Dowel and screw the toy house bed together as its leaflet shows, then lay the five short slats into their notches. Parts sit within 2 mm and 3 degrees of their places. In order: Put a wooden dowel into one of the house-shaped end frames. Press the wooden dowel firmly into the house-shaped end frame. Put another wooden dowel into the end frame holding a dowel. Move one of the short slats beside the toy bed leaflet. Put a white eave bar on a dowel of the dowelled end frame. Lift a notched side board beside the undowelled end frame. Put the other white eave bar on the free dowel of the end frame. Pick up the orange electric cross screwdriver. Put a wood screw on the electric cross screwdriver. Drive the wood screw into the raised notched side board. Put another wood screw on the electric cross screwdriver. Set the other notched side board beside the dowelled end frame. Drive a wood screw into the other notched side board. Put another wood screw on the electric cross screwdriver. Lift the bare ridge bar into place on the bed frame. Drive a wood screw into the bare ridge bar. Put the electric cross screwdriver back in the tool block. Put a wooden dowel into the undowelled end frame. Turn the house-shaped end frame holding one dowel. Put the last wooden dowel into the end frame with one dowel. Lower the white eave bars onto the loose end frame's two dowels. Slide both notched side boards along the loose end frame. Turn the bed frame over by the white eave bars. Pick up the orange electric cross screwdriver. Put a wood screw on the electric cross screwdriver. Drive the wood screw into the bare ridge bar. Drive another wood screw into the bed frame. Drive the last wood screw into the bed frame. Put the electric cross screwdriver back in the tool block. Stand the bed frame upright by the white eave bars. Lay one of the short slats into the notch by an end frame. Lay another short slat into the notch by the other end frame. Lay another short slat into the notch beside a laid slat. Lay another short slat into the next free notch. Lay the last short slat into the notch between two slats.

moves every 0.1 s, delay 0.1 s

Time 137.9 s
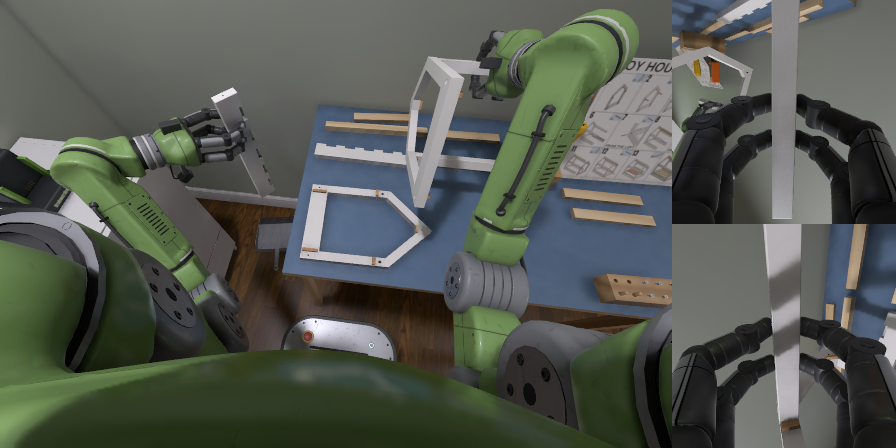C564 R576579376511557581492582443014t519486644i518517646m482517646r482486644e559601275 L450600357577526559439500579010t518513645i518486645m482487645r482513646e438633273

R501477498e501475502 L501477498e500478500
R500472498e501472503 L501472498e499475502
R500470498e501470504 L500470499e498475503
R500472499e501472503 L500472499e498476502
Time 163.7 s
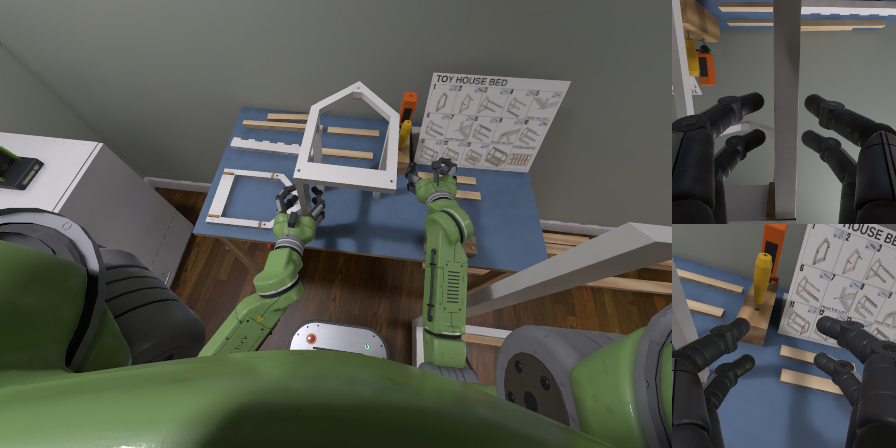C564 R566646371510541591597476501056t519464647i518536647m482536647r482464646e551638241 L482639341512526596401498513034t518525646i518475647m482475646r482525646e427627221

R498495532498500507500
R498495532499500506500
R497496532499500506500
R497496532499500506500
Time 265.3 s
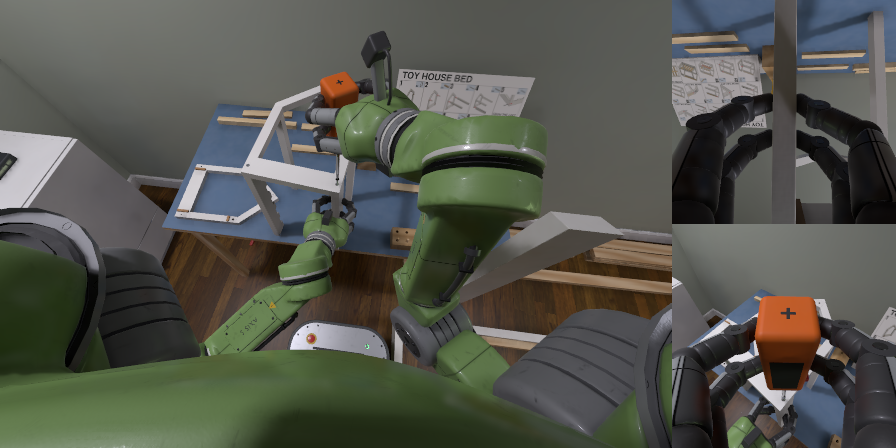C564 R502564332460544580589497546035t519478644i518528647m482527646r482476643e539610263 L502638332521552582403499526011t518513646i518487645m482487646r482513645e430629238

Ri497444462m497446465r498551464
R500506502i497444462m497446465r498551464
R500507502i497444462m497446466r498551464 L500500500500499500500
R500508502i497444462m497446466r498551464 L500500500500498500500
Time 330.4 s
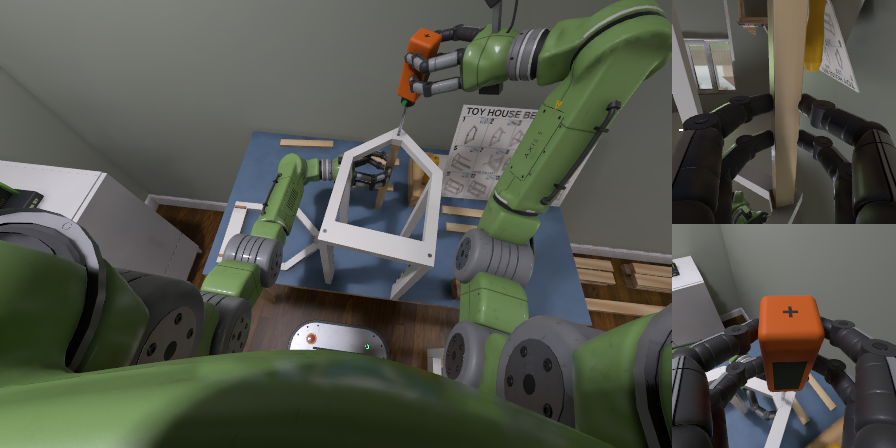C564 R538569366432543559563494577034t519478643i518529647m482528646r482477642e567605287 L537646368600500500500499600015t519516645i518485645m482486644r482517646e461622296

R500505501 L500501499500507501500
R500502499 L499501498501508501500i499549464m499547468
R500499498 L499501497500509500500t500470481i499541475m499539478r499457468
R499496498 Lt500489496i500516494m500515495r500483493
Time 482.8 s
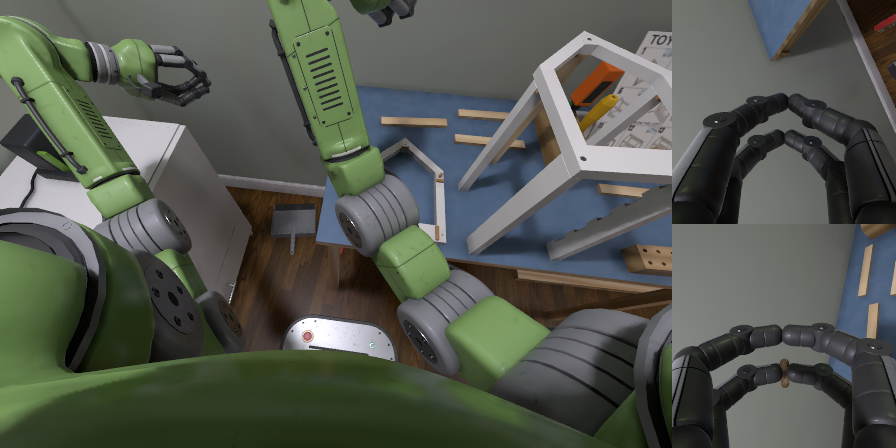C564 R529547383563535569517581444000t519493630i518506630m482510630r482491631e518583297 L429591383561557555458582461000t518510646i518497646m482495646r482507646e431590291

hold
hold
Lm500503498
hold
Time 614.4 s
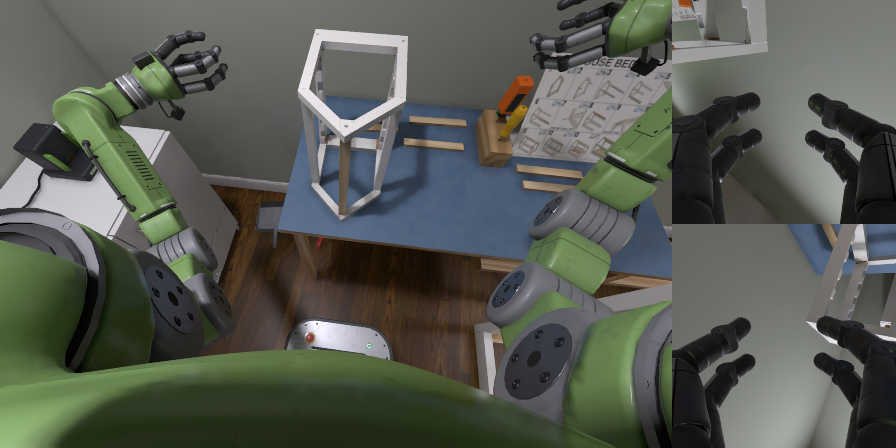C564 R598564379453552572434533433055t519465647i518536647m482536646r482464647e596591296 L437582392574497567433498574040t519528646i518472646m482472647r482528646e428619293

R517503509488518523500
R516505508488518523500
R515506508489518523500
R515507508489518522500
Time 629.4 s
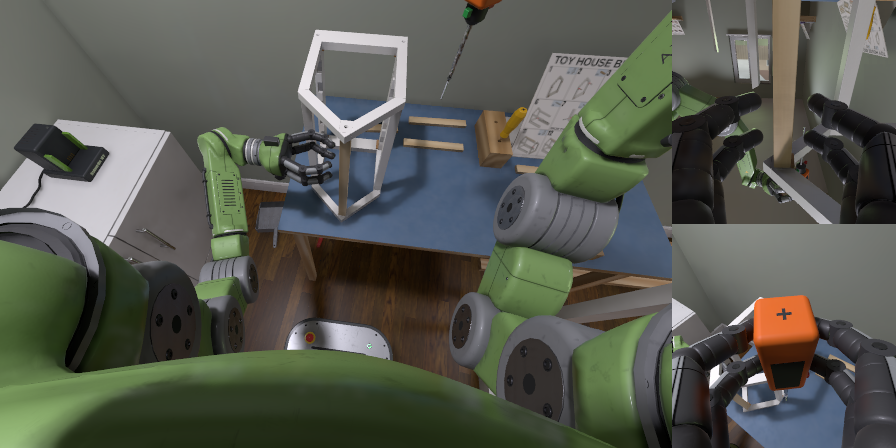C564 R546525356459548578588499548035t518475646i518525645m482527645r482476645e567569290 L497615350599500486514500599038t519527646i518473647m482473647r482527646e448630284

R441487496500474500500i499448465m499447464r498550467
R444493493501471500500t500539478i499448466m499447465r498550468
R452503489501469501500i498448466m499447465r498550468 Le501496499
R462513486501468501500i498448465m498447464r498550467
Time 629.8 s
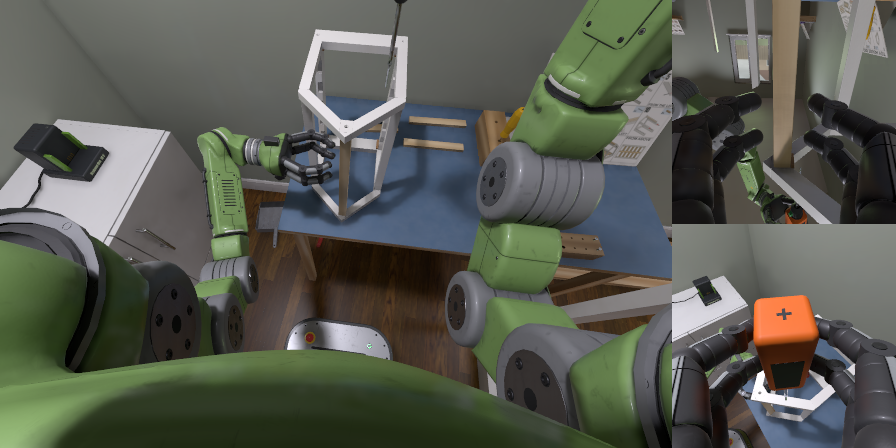C564 R517519354430548553559499580035t519475646i518525645m482527645r482476645e558562297 L497615350599499486514500599038t519527646i518473647m482473647r482527646e448630284

R477520487500471501500i498448465m498447464r498550467
R489523489500475501500i498448465m498447465r498550468
R496524493500482501500i498448465m498447465r498550468
R500521497500489501500i498448465m498447465r498550468
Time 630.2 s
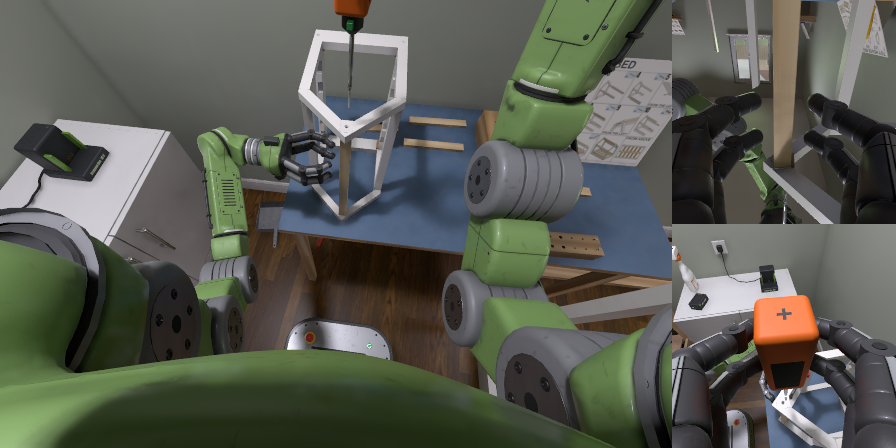C564 R507528348414547521524499597035t519475646i518525645m482527645r482476645e557566298 L497615350599500486514500599038t519527646i518473647m482473647r482527646e448630284

R502513499500494500500i498448465m498447464r498550467
Ri498448465m498447464r498550467
Ri498448465m498447465r498550468
R500499498i498448465m498447465r498550468
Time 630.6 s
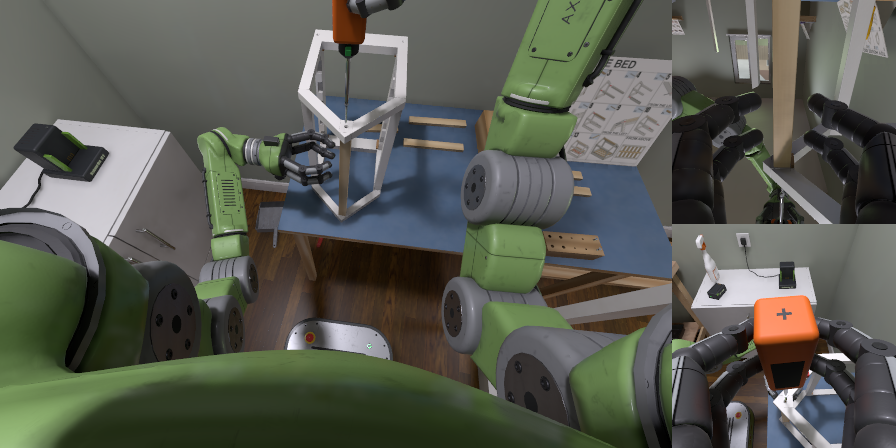C564 R507532348413547515516499599035t519475646i518525645m482527645r482476645e557568298 L497615350599500486514500599038t519527646i518473647m482473647r482527646e448630284

Ri498448465m498447465r498550468
Ri498448465m498447465r498550468
R501500498i498448465m498447465r498550468
R502500498i498448465m498447465r498550468 L500500499
Ri498448465m498447465r498550468
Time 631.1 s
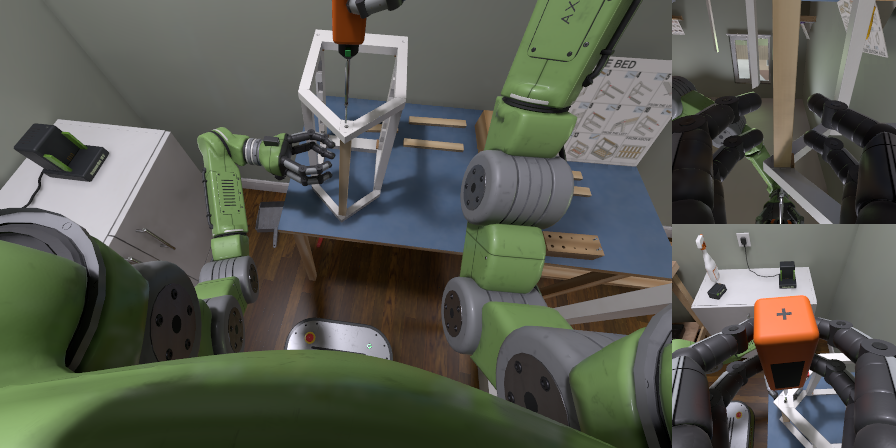C564 R507533348413547515516499599035t519475646i518525645m482527645r482476645e557568298 L497615350599500486514500599038t519527646i518473647m482473647r482527646e448630284

Ri498448465m498447465r498550468
Ri498448465m498447464r498550468 L501499499
Ri498448465m498447464r498550468
Ri498448465m498447464r498550468 L506500498
Ri498448465m498447464r498550468 L515500497
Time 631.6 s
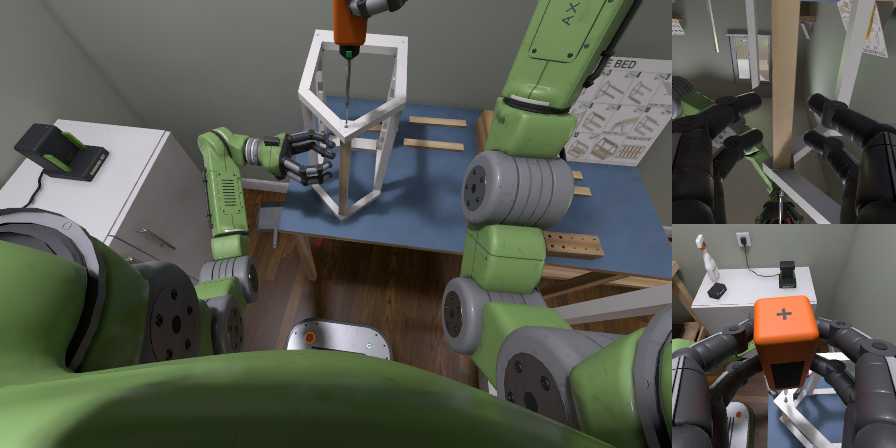C564 R507533348413547515516499599035t519475646i518525645m482527645r482476645e557568298 L497615350599500486514500599038t519527646i518473647m482473647r482527646e448630284

Ri498448465m498447464r498550468 L520500496500500501500
Ri498448465m498447464r498550468 L519500496
Ri498448465m498447464r498550468 L512499497
Ri498448465m498447464r498550468 L505499498
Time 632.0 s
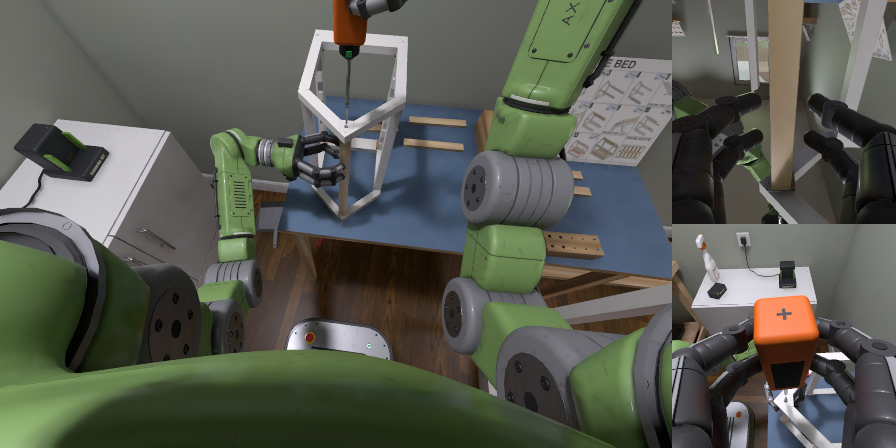C564 R507533348413547515516499599035t519475646i518525645m482527645r482476645e557568298 L505615349599500486514500599038t519527646i518473647m482473647r482527646e451631283

Ri498448465m498447464r498550468
Ri498448465m498447464r498550468
Ri498448465m498447464r498550468 Lt500495500i500506500m500506500r500495500
Ri498448465m498447464r498550468 Lt500490500i500511500m500511500r500490500
Ri498448465m498447464r498550468 Lt500489500i500512500m500512500r500489500
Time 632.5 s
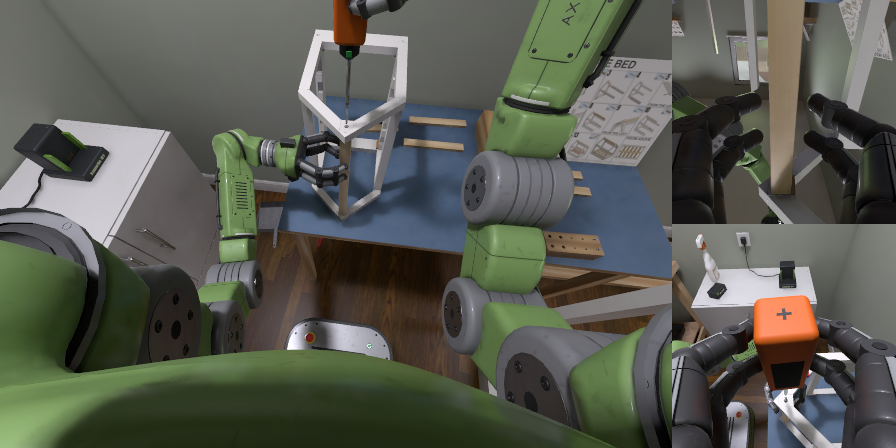C564 R507533348413547515516499599035t519475646i518525645m482527645r482476645e557568298 L505616349599500486514500599036t519526646i518474647m482474647r482526646e451631282

Ri498448465m498447464r498550468 Lt500489500i500512500m500512500r500489500
Ri498448465m498447464r498550468 Lt500497499i500507498m500507498r500494498
Ri498448465m498447464r498550468 Lt500482491i500528485m500528485r500474487
Ri498448465m498447464r498550468 Lt500468479i500546466m500545466r500456468
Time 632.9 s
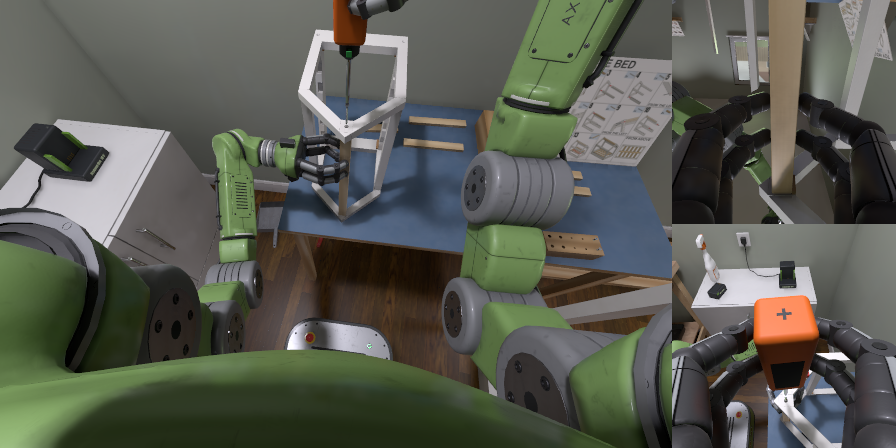C564 R507533348413547515516499599035t519475646i518525645m482527645r482476645e557568298 L505616349599500486514500599018t519517647i518483648m482483647r482517647e451631282

Ri498448465m498447464r498550468 Lt500462473i500551456m500551457r500450459
Ri498448465m498447464r498550468 Li500550458m500550459r500451460
Ri498448465m498447464r498550468 Lt499464475i500550459r500452461
Ri498448465m498447464r498550468
Ri498448465m498447464r498550468
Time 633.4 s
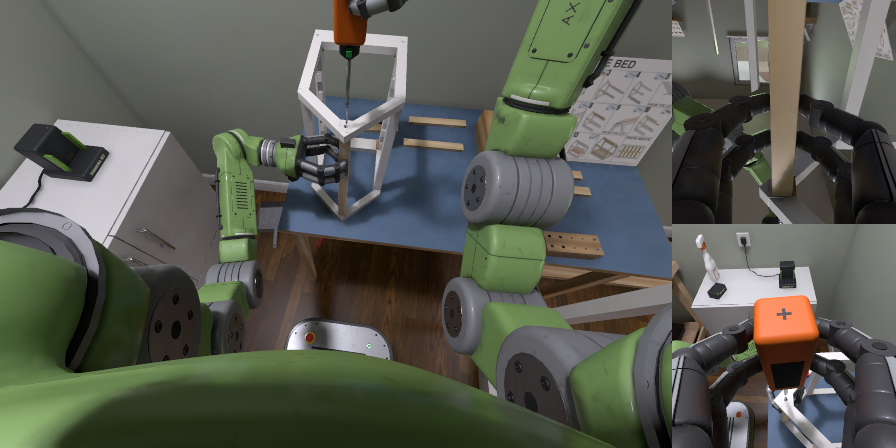C564 R507533348413547515516499599035t519475646i518525645m482527645r482476645e557568298 L505616349599500486514500599015t518515645i518485646m482485646r482515645e451631282

Ri498448465m498447464r498550468
R500500498i498448465m498447464r498550468
R500501499i498448465m498447464r498550468
R500503499i498448465m498447464r498550468
R500505499i498448465m498447464r498550468
R500506498i498448465m498447464r498550468
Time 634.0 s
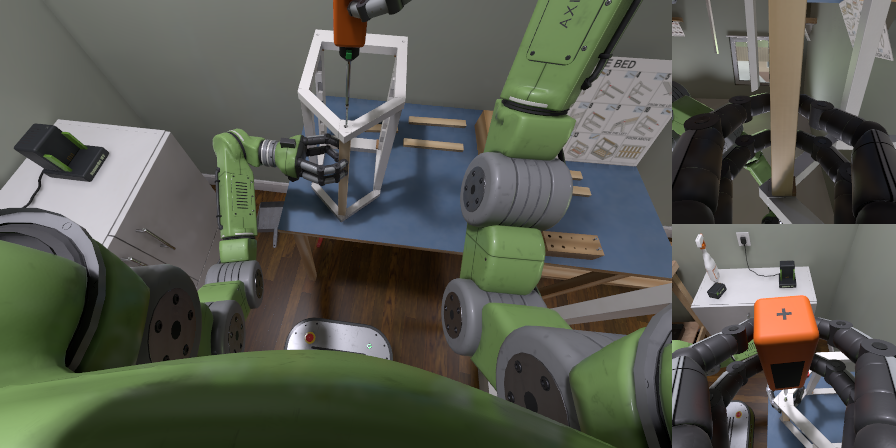C564 R507534348413547515516499599035t519475646i518525645m482527645r482476645e557570297 L505616349599500486514500599015t518515645i518485646m482485646r482515645e451631283

R500507498i498448465m498447464r498550468
R500507498i498448465m498447464r498550468
R500507498i498448465m498447464r498550468
R500506499i498448465m498447464r498550468
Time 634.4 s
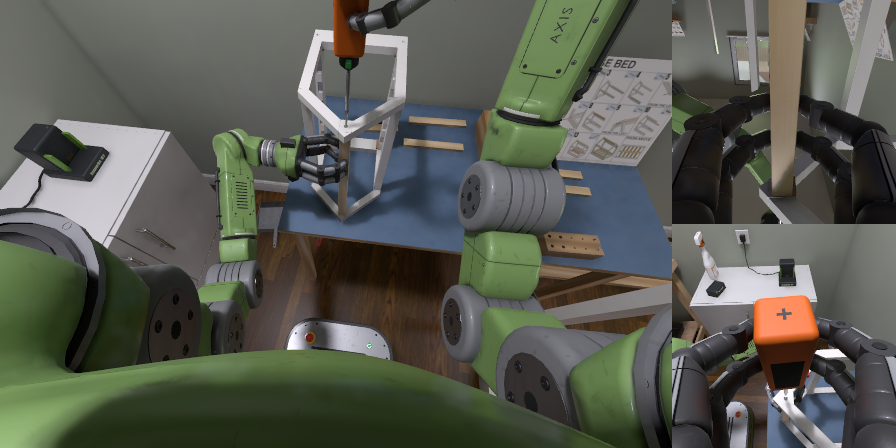C564 R507538348413547515516499599035t519475646i518525645m482527645r482476645e557573296 L505616349599500486514500599015t518515645i518485646m482485646r482515645e451631283

R500506499499500500500i498448465m498447464r498550468
R500505500i498448465m498447464r498550468
R500505500500500500500i498448465m498447464r498550468 L500499500
R500506501i498448465m498447464r498550468
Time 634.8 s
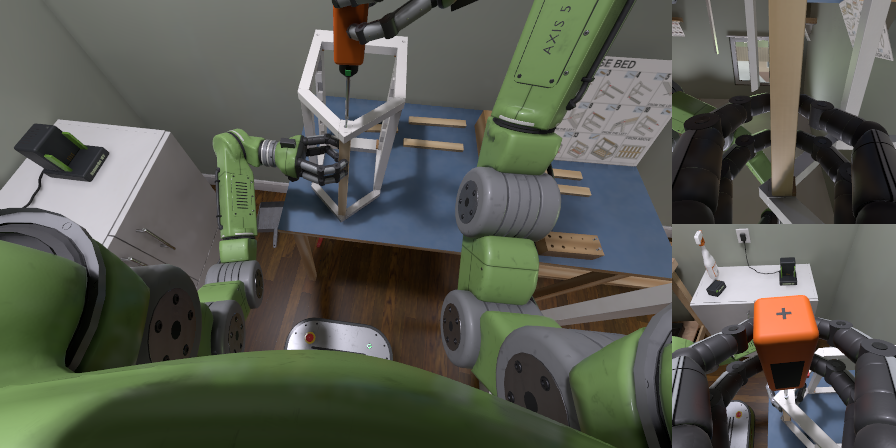C564 R507539348413547515516499599035t519475646i518525645m482527645r482476645e557574296 L505616349599501486514500599015t518515645i518485646m482485646r482515645e451631283

R500508503i498448465m498447464r498550468 L500499501
Ri498448466m498447465r498550469
R500508503m500447466r500551465
R500508503 L500499501500499500500
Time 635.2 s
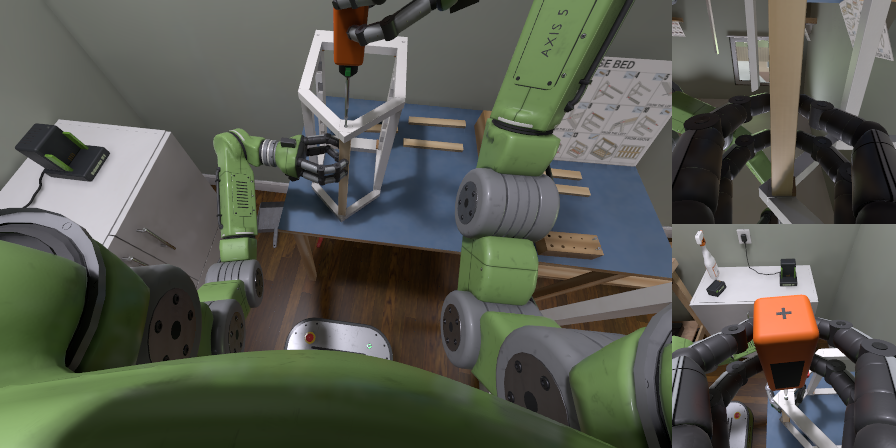C564 R507540348413546515516498599035t519475645i518525645m482527645r482476645e557575297 L505616350599501485515500599015t518515645i518484646m482484646r482515645e451631284

hold
R500508503
hold
hold
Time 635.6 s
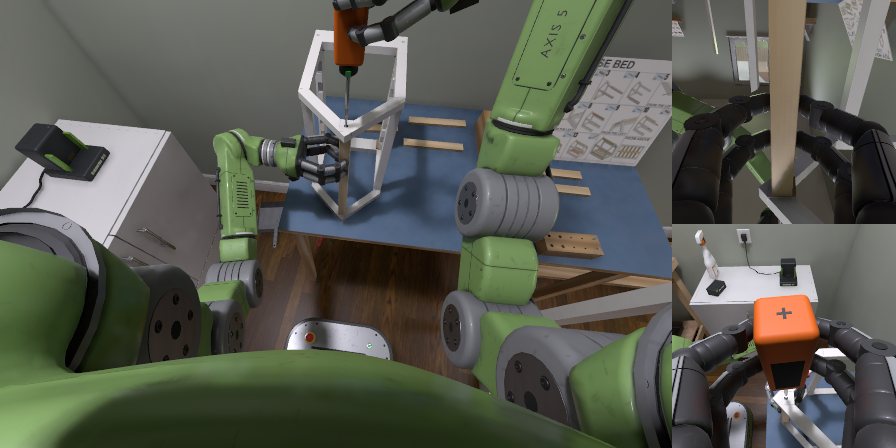C564 R507540349413546515516498599035t519475645i518525645m482527645r482476645e557575297 L505616350599501486514500599015t518515645i518484646m482484646r482515645e451631284

L499499501500499500500
R500507503
hold
R500507502
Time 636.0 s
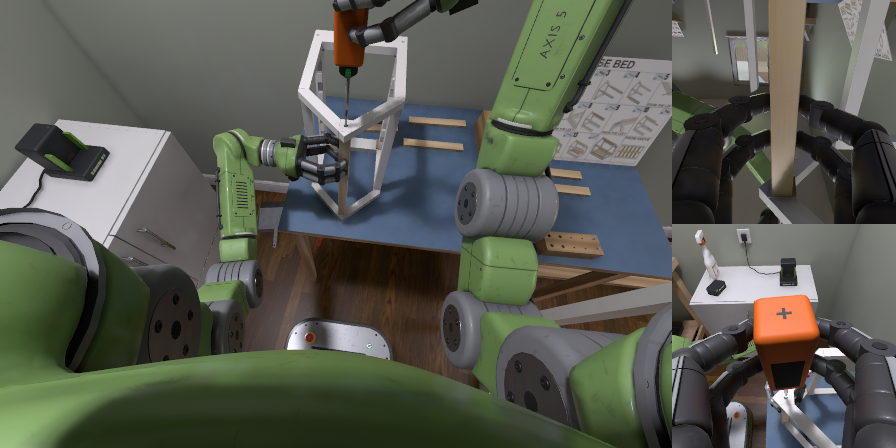C564 R507540349412546515515498599035t519475645i518525645m482527645r482476645e557575297 L505616350599501486514500599015t518515645i518484646m482484646r482515645e451631284

hold
L500499501500498500500
hold
Lt501464476r499452463
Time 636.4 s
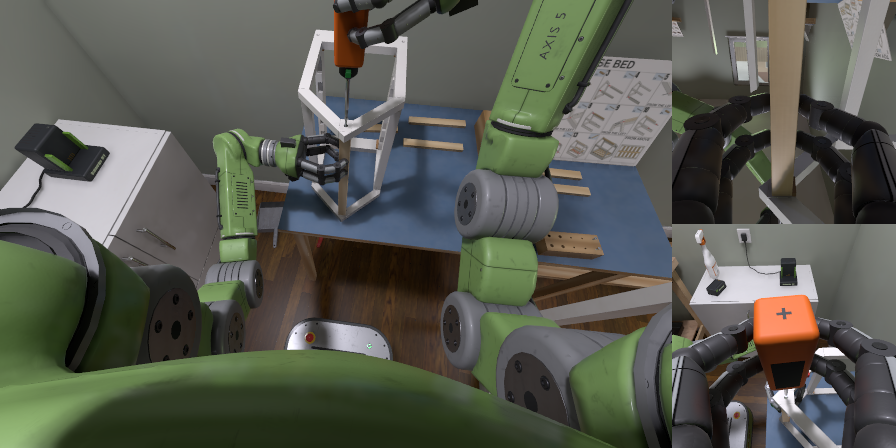C564 R507541349412546515515498599035t519475645i518525645m482527645r482476645e557575297 L505616350599501487513500599015t518515645i518484646m482484645r482515645e451631283

hold
hold
hold
hold
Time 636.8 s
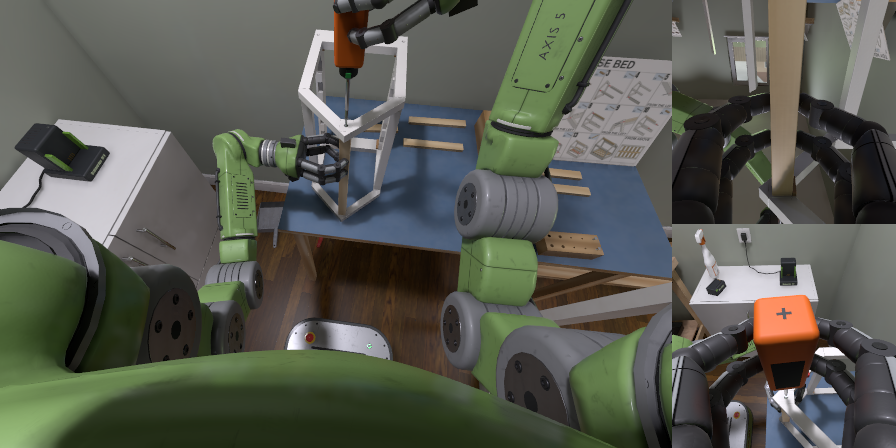C564 R507541349413546515515498599035t519475645i518525645m482527645r482476645e557575297 L505616350599501487513500599015t519515645i518484646m482484645r482515645e451631283

R500506502
R500507503 L499500500500498500500
R500508503
R500509503 L500499501500498500500
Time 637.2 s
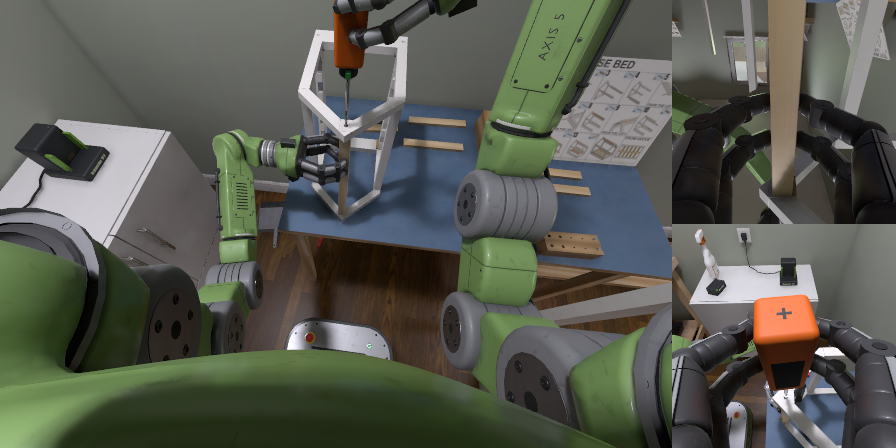C564 R507541349412546514515498599035t519475645i518525645m482527645r482476645e557576297 L505616350599501488512500599015t519515645i518484646m482485645r482515645e451631283

R499510504
R499510505 L499499501499497500500
R500510505
R500510504
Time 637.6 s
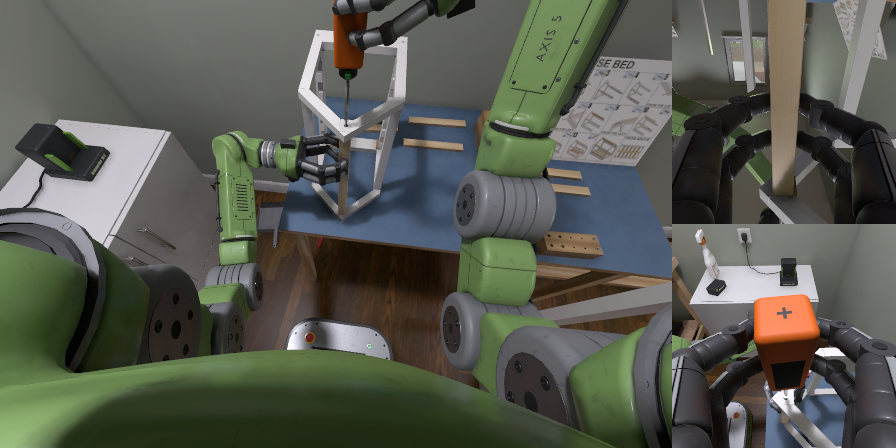C564 R507541349412546514515498599035t519475645i518525645m482527645r482476645e557576297 L505616350599501490510500599015t519515645i518485645m482485645r482515645e451632282

R500510504
L499499501500498500500
R500510504
hold
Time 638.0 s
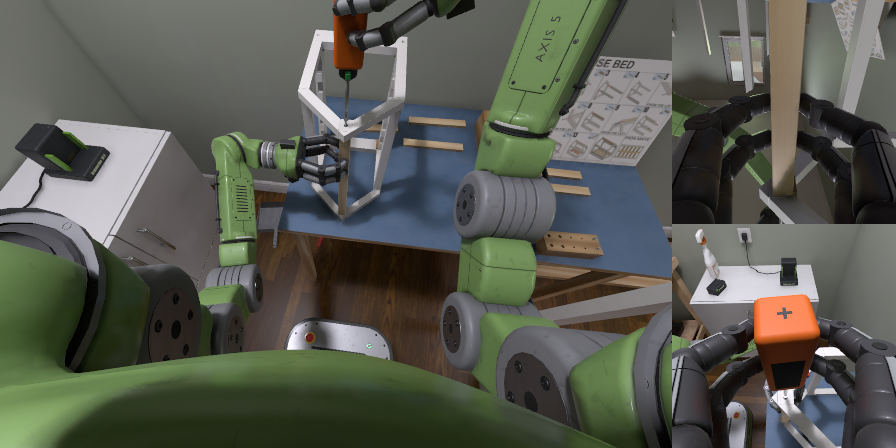C564 R507542349412546514515498599035t519475645i518525645m482527645r482476645e557576297 L505616350600501490510499600015t519515645i518485645m482485645r482515645e451632281

R500510503
L500499501499498500500
R499510504
R499510504 L499499501500498500500
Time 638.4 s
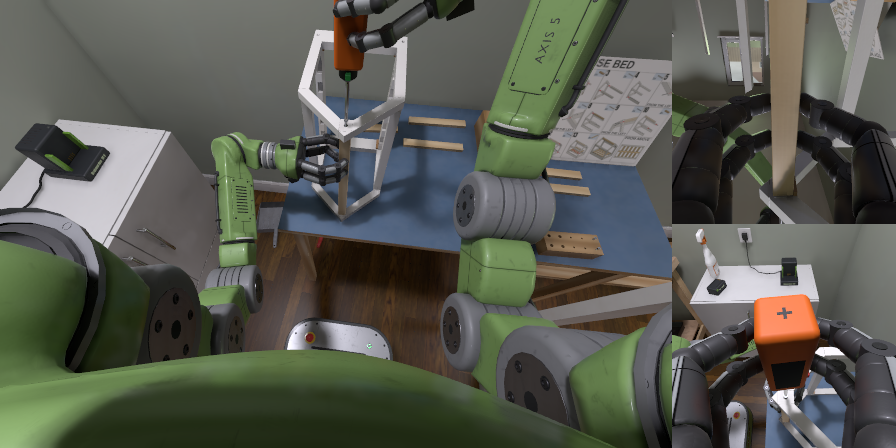C564 R507542349412546514515498599035t519475645i518525645m482527645r482476645e557576297 L505616350600501491509500600015t519515645i518485645m482485645r482515645e451632281

R500510504
hold
R500510503 L499499501499498500500
R500510503
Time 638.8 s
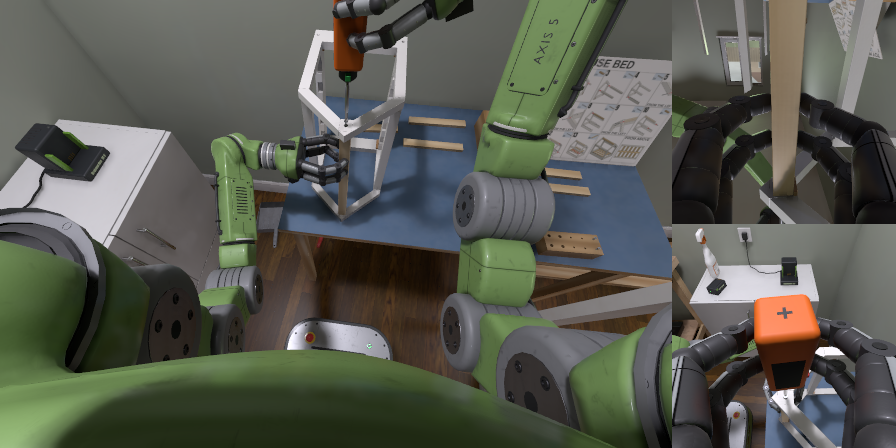C564 R507542349412546514515498599035t519475645i518526645m482527645r482476645e557577297 L505616350600501491509499600015t519515645i518485645m482485645r482516645e451632281

R500510504 L499499501500497500500
hold
R500510504 Lt499464475m500549461r500451461
hold
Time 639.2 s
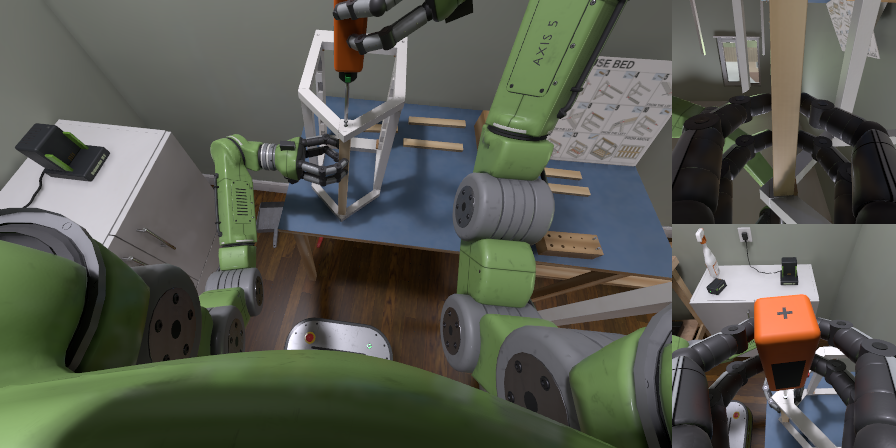C564 R507543349412546514515498599035t519475645i518525645m482527645r482476645e557577297 L505616350600501493507499600015t519515645i518485645m482485645r482516645e451632280

hold
hold
L499499501500497500500
R499507502 L499499500
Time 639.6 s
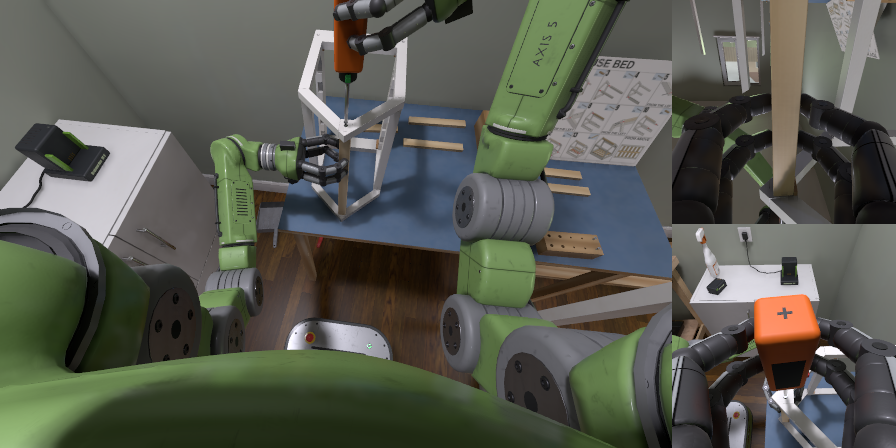C564 R507543349412546514515498599035t519475645i518526645m482527645r482476645e557577297 L505616350600501493507500600015t519516645i518485645m482485645r482516645e451632280

R500505502
R500504501 Li500549461m500548462
R500503501
hold
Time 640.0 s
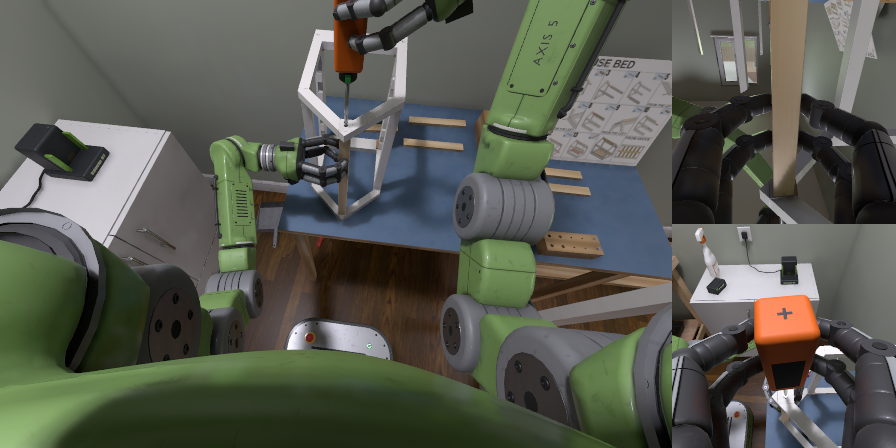C564 R507543349412546514515499599035t519475645i518525645m482527645r482476645e557577296 L505616349600500494506500600015t519516645i518485645m482485645r482516645e451632279

hold
hold
R500505501
R500506501 L499499500500498500500
R500508501 L499499500500497500500
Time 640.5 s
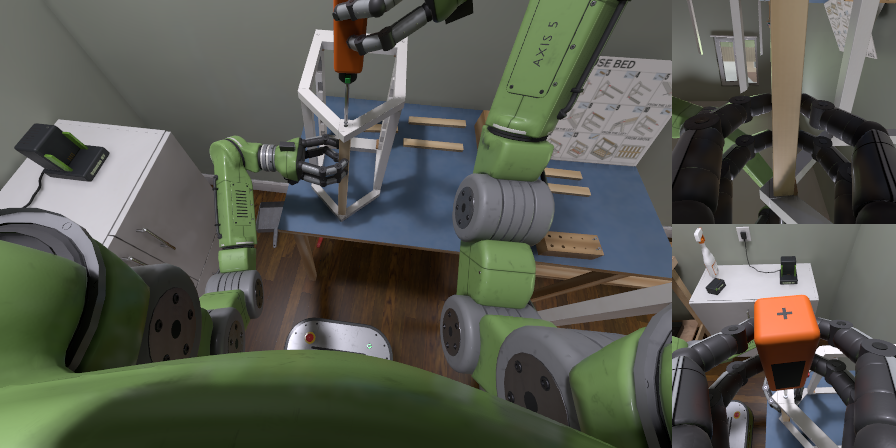C564 R507543349412546514515499599035t519475645i518525645m482527645r482476645e557577296 L505616349600501494506500600015t519516645i518485645m482485645r482516645e451633278

R500509502
R500510503 L499499501500497500500
R500511504
hold
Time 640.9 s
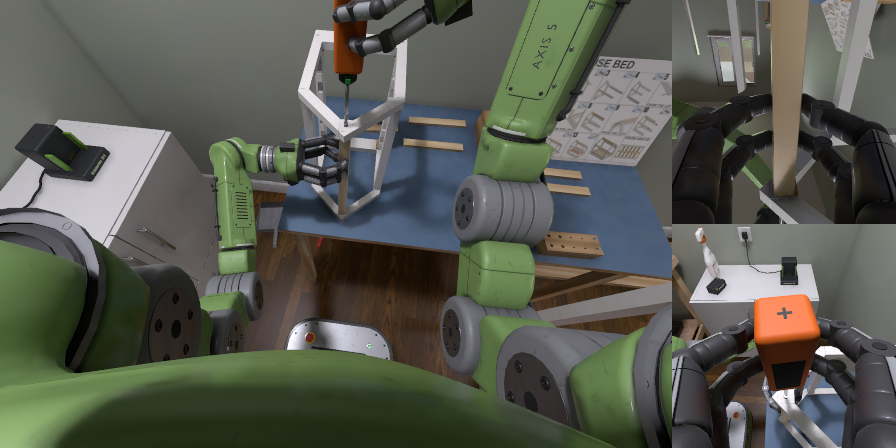C564 R507543349412546514515498599035t519475645i518525645m482527645r482476645e557577296 L505616350600501496504500600015t519516645i518485645m482485645r482516645e451633278

R500511504 L499499502500498500500
R499512504
hold
L499499501500497500500t500463474i500548463m500548464r500451460
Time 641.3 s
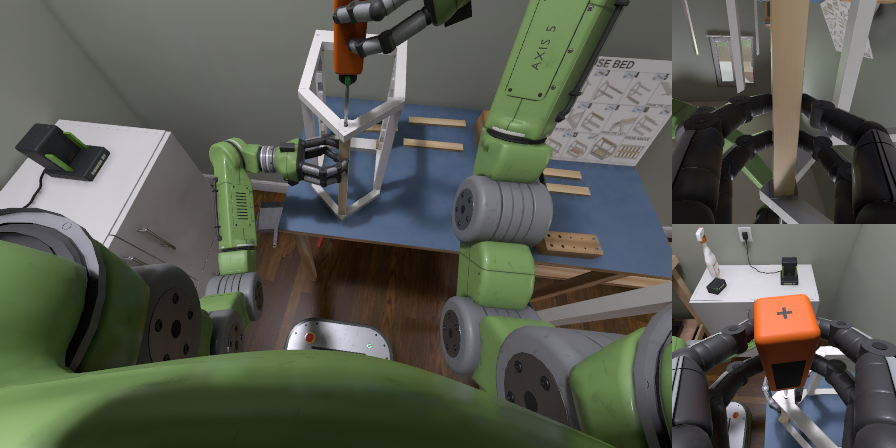C564 R507543349412546514514498599035t519475645i518525645m482527645r482477645e557578297 L505616350600500496504500600015t519516645i518485645m482485645r482516645e451633278

hold
hold
R500511504
R500511504
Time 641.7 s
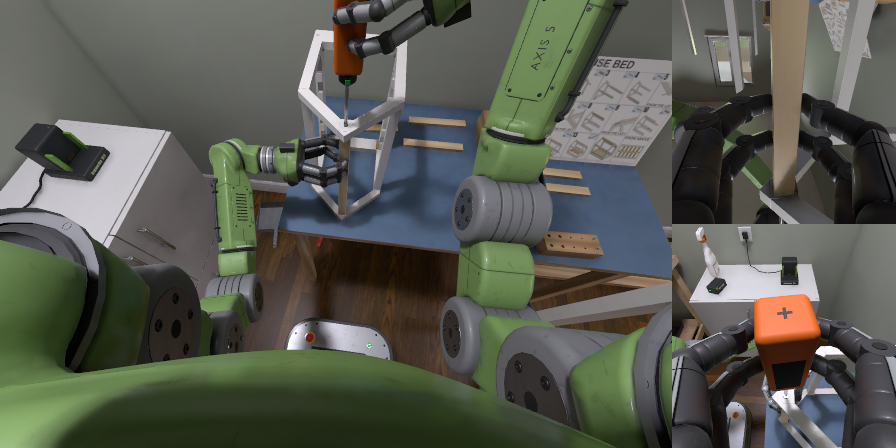C564 R507544349412546514514498599035t519475645i518526645m482527645r482477645e557578296 L505616350600500497503500600015t519516645i518485645m482485645r482516645e451633277

R500511504
L499499501500497500500
R500511504
R500511504
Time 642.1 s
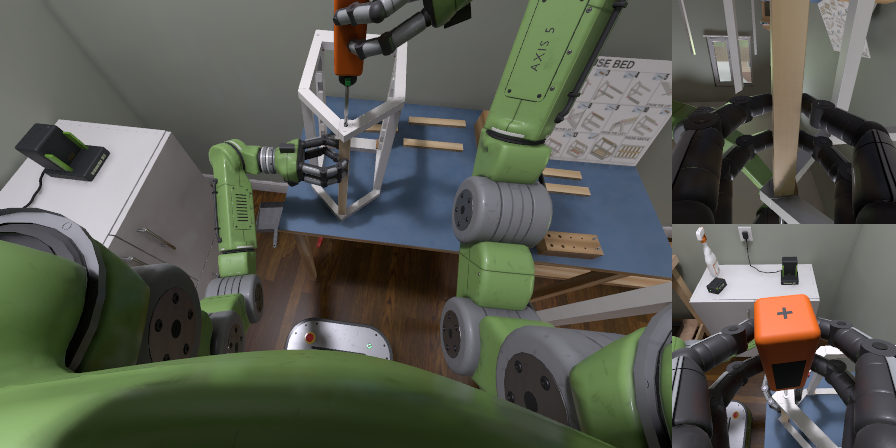C564 R507544349412546514514498599035t519475645i518526645m482527645r482477645e557578296 L505616350600500498502500600015t519516645i518485645m482485645r482516645e451633277

hold
R499511504
R499511504 Lm500547464r500450458
R500511504 L499499501500497500500
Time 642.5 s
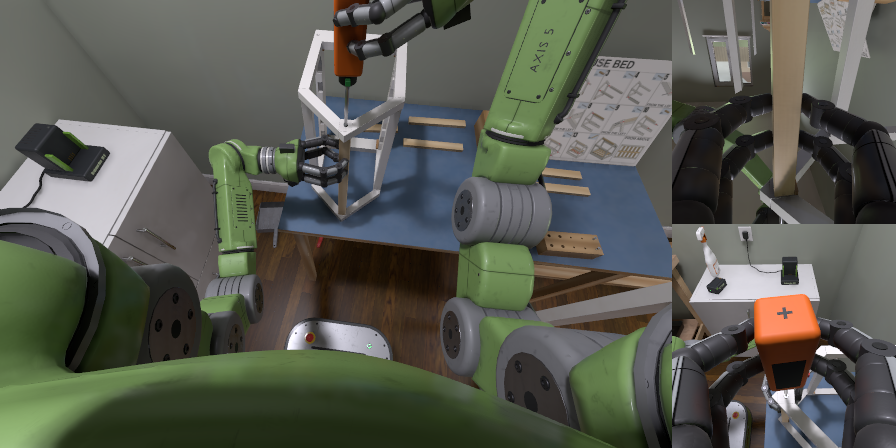C564 R507544349412546514514498599035t519475645i518526645m482527645r482477645e557578296 L505616350600500498502500600015t519516645i518485645m482485645r482516645e451633277

hold
R500511504
hold
R499511504 L499499502500497500500
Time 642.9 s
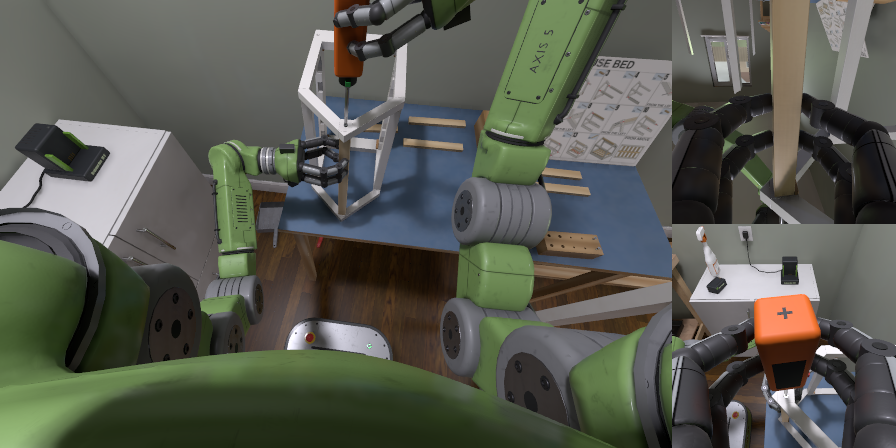C564 R507544349412546514514498599035t519475645i518526645m482527645r482477645e557578296 L505616350600500499501500600015t519516645i518485645m482486644r482516645e451633276

hold
R500511504
R500511505
hold
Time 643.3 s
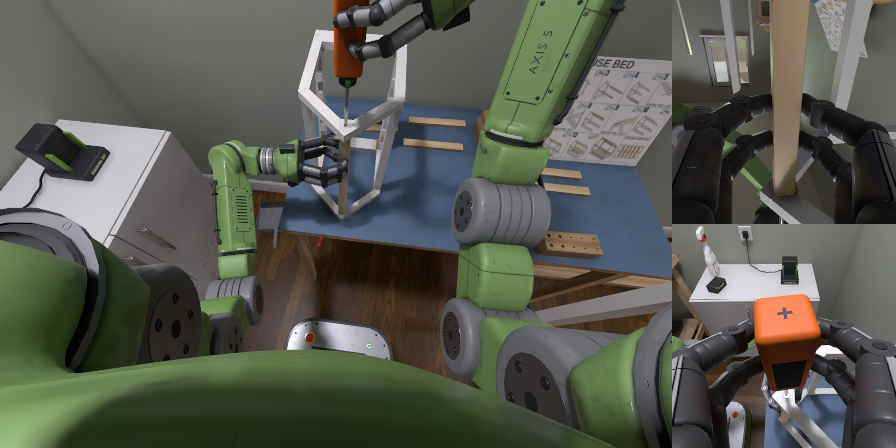C564 R507545349412546514514497599035t519475645i518526645m482527645r482477645e557579296 L505616350600500500500500600015t519516645i518485645m482486644r482516645e451633276

hold
Lt499462473i500548464m500547465
hold
R500511504
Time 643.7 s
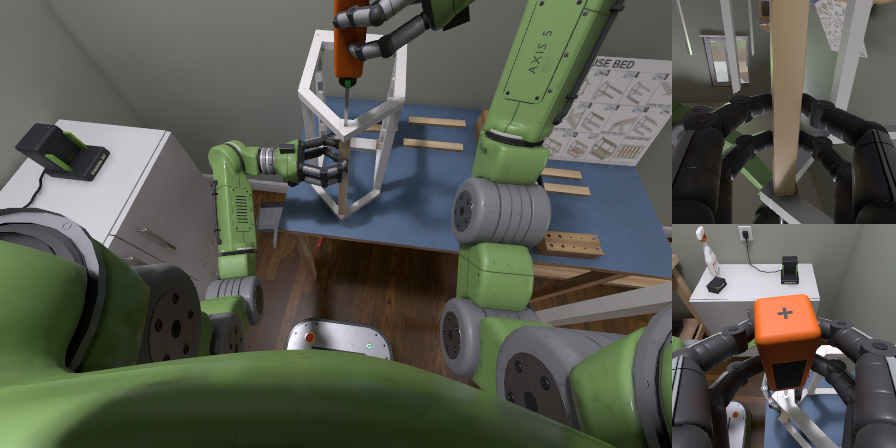C564 R507545349412546514514498599035t519475645i518526645m482527645r482477644e557579296 L505616350600500500500500600015t518516645i518485645m482485644r482516645e451633276

hold
R500512505
R500513506
R500513506 L499499502500497500500
